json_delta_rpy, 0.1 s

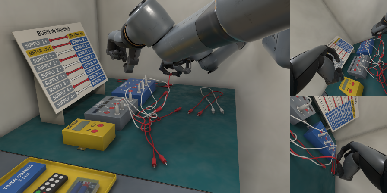R 449 -311 124, 10 -57 -81, 94 -20 26, 0, tips 15 34 108, 25 55 110, 6 45 63, -14 42 56. L 502 119 260, 30 -33 -90, -63 64 -45, 7, tips 17 -30 108, 25 -63 109, 6 -44 75, -13 -40 66. Base. Camera 252 762 424, 26 -90 -35, -96 -28 0

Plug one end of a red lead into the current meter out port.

{"right": {"position": {"x": 7.7, "y": 19.2, "z": 2.9}, "rotation": {"roll": 4.0, "pitch": 0.7, "yaw": 2.2}}, "left": {"grip": 0.08}}
